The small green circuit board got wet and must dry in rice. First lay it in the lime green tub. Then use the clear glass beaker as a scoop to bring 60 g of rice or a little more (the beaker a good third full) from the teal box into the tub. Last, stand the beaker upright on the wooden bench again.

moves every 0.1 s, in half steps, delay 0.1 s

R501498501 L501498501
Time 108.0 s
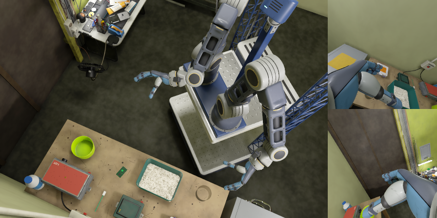C568 R483779383425533442439500579080t513490603i518589604m503590605r489590602e568717445 L566801298408538510495463593081t513510603i518411604m503411605r489410602e586717368

Rm500499500
Ri498500500m500484499r500491501
Ri496500500m500463488r500464495
Ri496500500m501454468r502447472
Ri497500500m502466463r502458456
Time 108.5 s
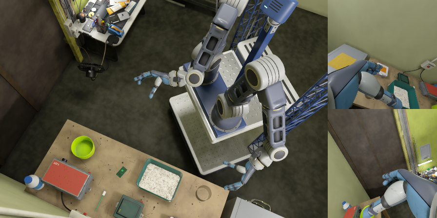C568 R483779383425533442439500579072t513490603i515589604m503561598r489564601e568717445 L566801298408538510495463593081t513510603i518411604m503411605r489410602e586717368

Rr502482465
Rr501497483
Rm500499494r500499494
Rt500501500i500499500m500500496r500500495
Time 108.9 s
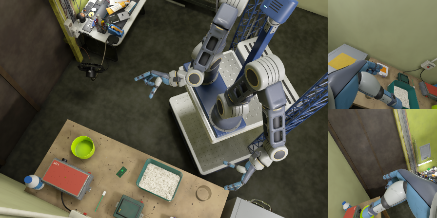C568 R483779383425533442439500579060t513489603i513589604m505536566r492533560e568717445 L566801298408538510495463593081t513510603i518411604m503411605r489410602e586717368

R499500496501496501500t500508501i500491500
R493502485504492504500t500512496i500486493
R486506472510486507500t500514490i500485487
R480510458513478510500t500512487i500489488
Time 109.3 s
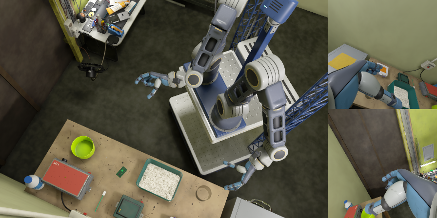C568 R482779382426533441437498577047t513497604i513578603m505537563r491534556e567717444 L566801298408538510495463593081t513510603i518411604m503411605r489410602e586717368

R474514452514472511500t500510490i500497494
R471518449517470511500t500504495i500497498
R470522451517470511500t500502499i500499500
R469526455516470513500t500503499i501494499m500500499r500500499
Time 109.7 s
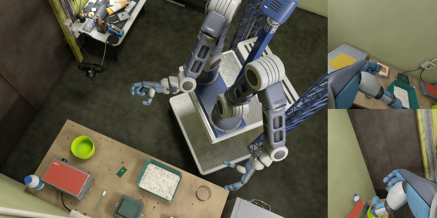C568 R476783370438536430422483560028t513511591i513568591m505537563r491534555e558717436 L566801298408538510495463593081t513510603i518411604m503411605r489410602e586717368

R469532461517470514500t500501500i500499500m500500499r500501500
R471536466518468513500m501500500r500500501
R474538472517468511500m500500501r500500501
R477540478517470511500
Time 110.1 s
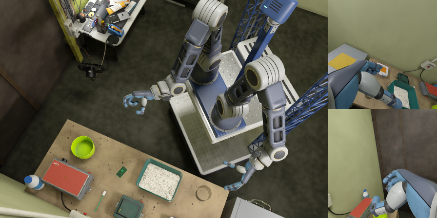C568 R469791361452541422413468538026t513512591i513566591m506537562r491534556e545718428 L566801298408538510495463593081t513510603i518411604m503411605r489410602e586717368

R481542482517470514500
R486544486517468514500
R491544489517468511500
R499542490517470511500
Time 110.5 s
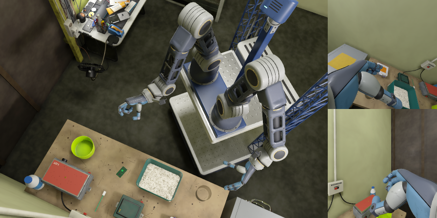C568 R465801357466547419411457512027t513512591i513566591m505537563r492534556e532722423 L566801298408538510495463593081t513510603i518411604m503411605r489410602e586717368

R506542494517470514500
R511542497517468514500
R514540497517468511500
R514538494517470511500
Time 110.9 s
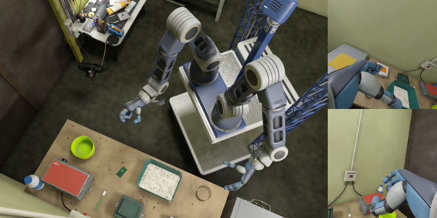C568 R467811355480556419416448485027t513512591i513566591m505537563r492534556e521726421 L566801298408538510495463593081t513510603i518411604m503411605r489410602e586717368

R511534491518470513500
R506534486518470513500
R498534479518470513500
R493532476516470513500
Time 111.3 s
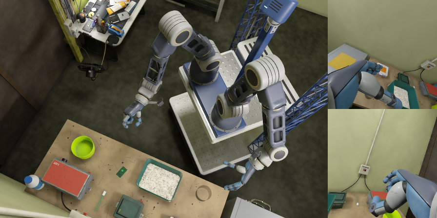C568 R469819353491564424425445463027t513512591i513566591m505537563r492534556e514730420 L566801298408538510495463593081t513510603i518411604m503411605r489410602e586717368

R490532473517470511500
R488532472518470513500
R488532472518470513500
R488532472517470511500
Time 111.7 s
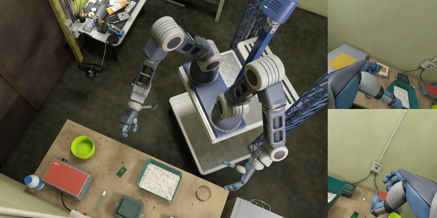C568 R466828347502575434444446437027t513512591i513566591m505537563r492534556e507735418 L566801298408538510495463593081t513510603i518411604m503411605r489410602e586717368

R488532472517470511500
R488532472517470514500
R490532473517470514500
R490532473517470511500
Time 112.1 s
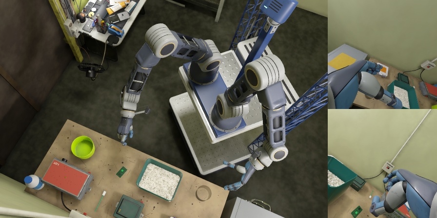C568 R464836341509584446465452420027t513512591i513566591m505537563r492534556e501741414 L566801298408538510495463593081t513510603i518411604m503411605r489410602e586717368

R490532470517470511500
R490532470518470513500
R490532470518470513500
R490532470518470513500
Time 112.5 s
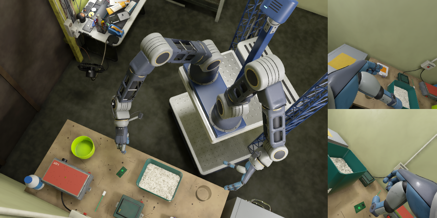C568 R461844335512591460489462408027t513512591i513566591m505537563r492534556e496748409 L566801298408538510494463593081t513510603i518411604m503411605r489410602e586717368

R490534470516470513500
R490536470516470513500
R490538468518470513500
R490540468518470513500
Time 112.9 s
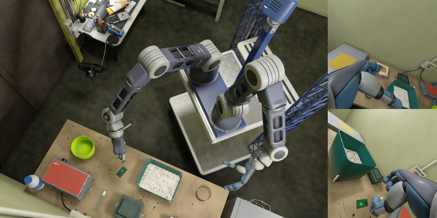C568 R459852328511596476514474404027t513512591i513566591m505537563r492534556e494756400 L566801298408538510494463593081t513510603i518411604m503411605r489410602e586717368

R490542468517470514500
R488544466517470514500
R488544466517472511500
R490542468516474510500
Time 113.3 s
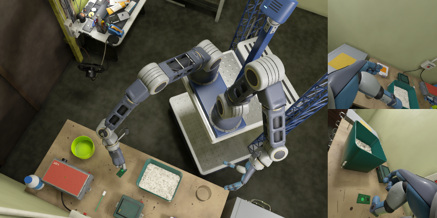C568 R456861322506599489535488407027t513512591i513566591m505537563r492534556e493769388 L566801298408538510494463593081t513510603i518411604m503411605r489410602e586717368

R491534475511480508500
R493524482507486507500
R496514490504492504500
hold
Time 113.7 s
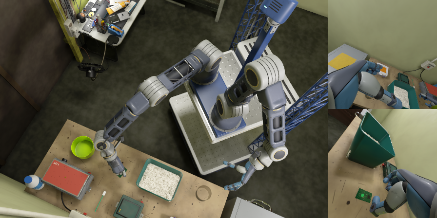C568 R453869317501600500551500414027t513512591i513566591m505537563r492534556e493782381 L566801298408538510495463593081t513510603i518411604m503411605r489410602e586717368

hold
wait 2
R503496500
hold
R501496501
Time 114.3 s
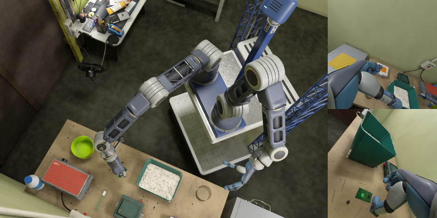C568 R453870316500600500551500414027t513512591i513566591m505537563r492534556e493783380 L566801298408538510494463593081t513510603i518411604m503411605r489410602e586717368

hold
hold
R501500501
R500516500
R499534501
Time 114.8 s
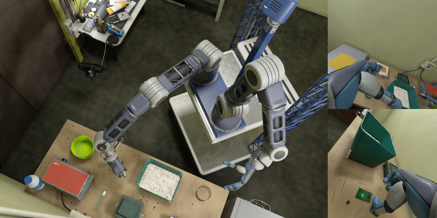C568 R453870316500600500551500414027t513512591i513566591m505537563r492534556e493783380 L566801298408538510495463593081t513510603i518411604m503411605r489410602e586717368

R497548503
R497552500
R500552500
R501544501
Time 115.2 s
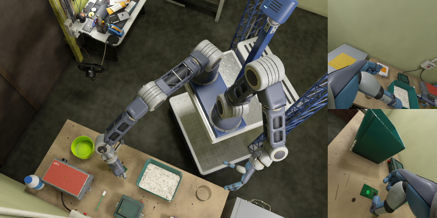C568 R453881316501600500551500414027t513512591i513566591m505537563r492534556e492791379 L566801298408538510495463593081t513510603i518411604m503411605r489410602e586717368

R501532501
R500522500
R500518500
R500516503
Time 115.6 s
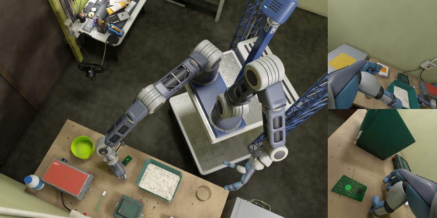C568 R453887316501600500551500414027t513512591i513566591m505537563r492534556e491798379 L566801298408538510495463593081t513510603i518411604m503411605r489410602e586717368

hold
hold
R503482503t500502500i500498500
R504466507500496500500t500505499i501495499m500500499r500500499
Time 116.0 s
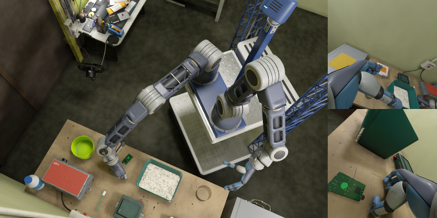C568 R453889316501600500551500414027t513512591i513566591m505537563r492534556e491799379 L566801298408538510495463593081t513510603i518411604m503411605r489410602e586717368

R509460520500488500500t500510498i501491498m500500497r500500497
R514466537500478500500t501512497i502489497
R519474549500472500500t500497500i499503501m500500501r500500501
R522480555500470500500i499507502
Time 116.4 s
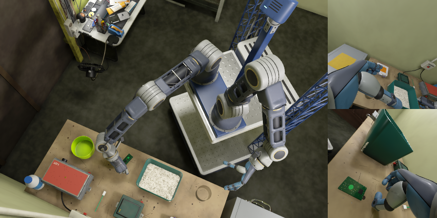C568 R455882322500600500561500421011t514522589i515556589m505537560r492534553e491791380 L566801298408538510495463593081t513510603i518411604m503411605r489410602e586717368

R522488552500470500500t500493502
R520498545500474500500
R513520530500484500500
R506534511500492500500
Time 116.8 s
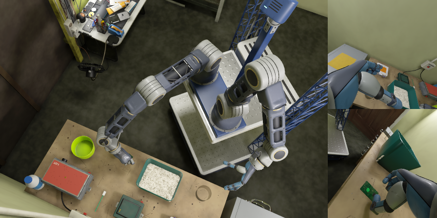C568 R459881332500600500575500434023t514515591i514564591m505537562r491534556e491785382 L566801298408538510495463593081t513510603i518411604m503411605r489410602e586717368

R501534504
R501524501
R500518500
R501516501
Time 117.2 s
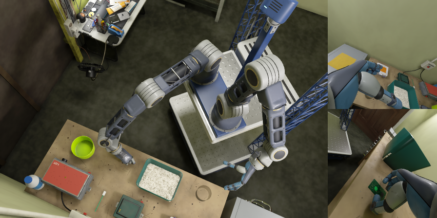C568 R459887333500600500577500436023t514515591i514564591m505537562r491534556e490790382 L566801298408538510495463593081t513510603i518411604m503411605r489410602e586717368

R501508501
hold
hold
Rt500505500i500495501
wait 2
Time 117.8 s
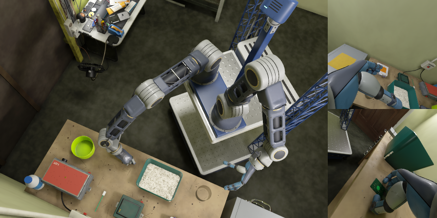C568 R460889333500600500577500436022t514516591i514563591m505537562r491534556e489791382 L566801298408538510495463593081t513510603i518411604m503411605r489410602e586717368

Ri501495500
Rt501502500i501495500
Ri501495500
Rt500499500i500499500
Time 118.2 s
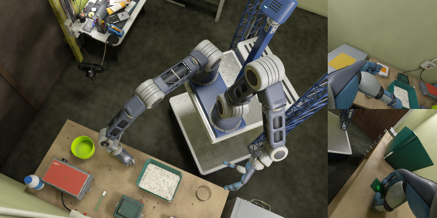C568 R460889333500600500577500436015t514520591i514558591m505537562r491534556e489791382 L566801298408538510495463593081t513510603i518411604m503411605r489410602e586717368

Rt499502499i500497499m500500498r500500498
Rt499503498m500500497
Rt500505499i500496499r500500497
R500496500m500500497e494500506
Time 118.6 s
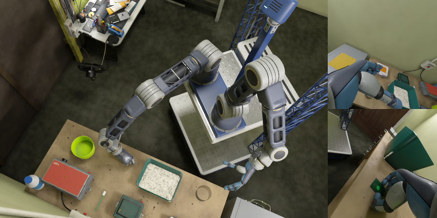C568 R460889333500600500577500436015t514519591i514557591m505537561r492534554e489791382 L566801298408538510495463593081t513510603i518411604m503411605r489410602e586717368

R500488500i501495499r500500498
R500480500t500504498m500500497r500500498
R503476500
R501476501500504500500m500500497r500500498
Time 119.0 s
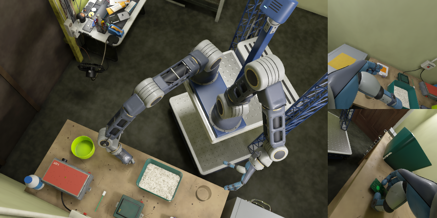C568 R459888333500600500577500436015t514519591i514557592m505537558r492534552e489790383 L566801298408538510495463593081t513510603i518411604m503411605r489410602e586717368

R497474503500510500500
R492464503500518500500
R489452503500526500500r500501499
R486440503500532500500
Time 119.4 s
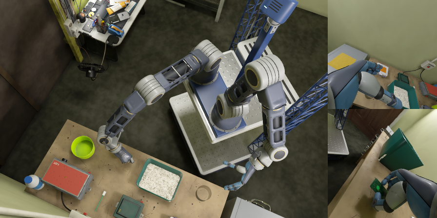C568 R458882333500600500572500430015t514520591i514558592m505537555r492534550e490784384 L566801298408538510495463593081t513510603i518411604m503411605r489410602e586717368

R484434504500536500500
R480438506500538500500
R473448507500538500500
R463460509500536500500
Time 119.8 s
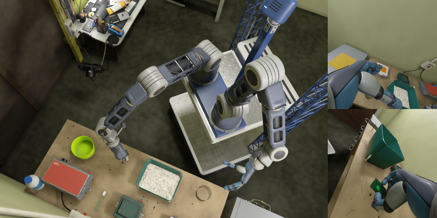C568 R455869334500600500551500414015t514520591i514558592m505537555r492535549e493771387 L566801298408538510495463593081t513510603i518411604m503411605r489410602e586717368

R452474512500536500500
R442488513500538500500
R436494513500538500500
R434498516500538500500
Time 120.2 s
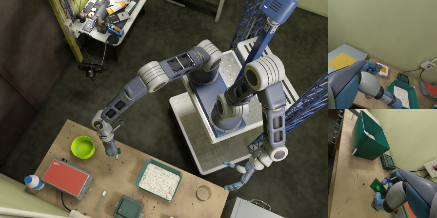C568 R444863336500600500524500403015t514520591i514558592m505537555r492535549e493768390 L566801298408538510495463593081t513510603i518411604m503411605r489410602e586717368

R435498515499538501500
R435498515500538503500
R432498515501538501500
R432500515500538500500
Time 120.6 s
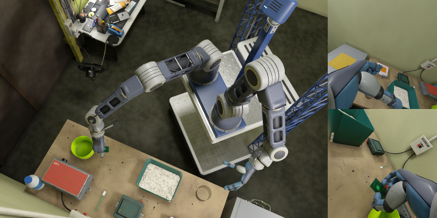C568 R432863339500600500499500400015t514520591i514558592m505537555r492535549e490771391 L566801298408538510495463593081t513510603i518411604m503411605r489410602e586717368

R435500515499536501500
R435498515499536501500
R434498513500538500500
R439502513500538500500
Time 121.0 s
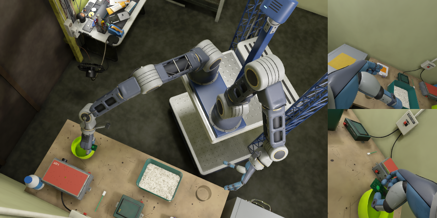C568 R415863342500600500468500405015t514520591i514558592m505537555r492535549e487777391 L566801298408538510495463593081t513510603i518411604m503411605r489410602e586717368

R449508512500534503500
R465512507500528503500
R482516504500520500500
R494512503500512500500
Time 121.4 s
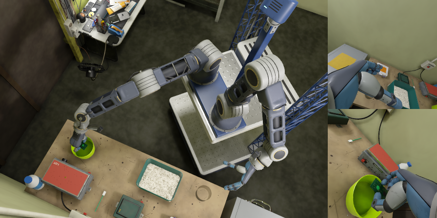C568 R403865345500600500445500417015t514520591i514558592m505537555r492535549e485783390 L566801298408538510495463593081t513510603i518411604m503411605r489410602e586717368

R500504503
hold
hold
R503516500e496508504
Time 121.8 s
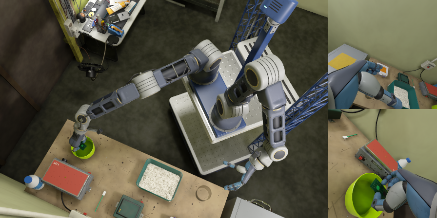C568 R403867345500600500441500420015t514520591i514558592m505537555r492535549e485785389 L566801298408538510495463593081t513510603i518411604m503411605r489410602e586717368

R504534501e494516506
R503546503e490528504
R503550503500502500500e487534502
R503550500
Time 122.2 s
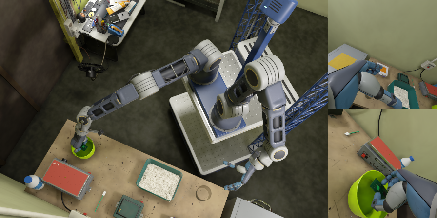C568 R403873345500600500441500420015t514520591i514558592m505537555r492535549e484788390 L566801298408538510495463593081t513510603i518411604m503411605r489410602e586717368

R501546501
R501536501i501494497m500501499r500501499
R501526501
R500522500
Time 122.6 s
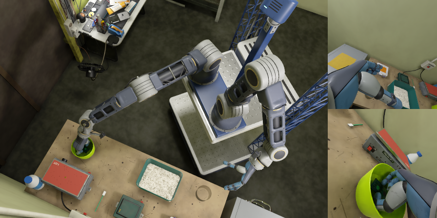C568 R403884345500600500440500420015t514520591i514558592m505537554r491535549e482795390 L566801298408538510495463593081t513510603i518411604m503411605r489410602e586717368

R500518500
hold
hold
hold
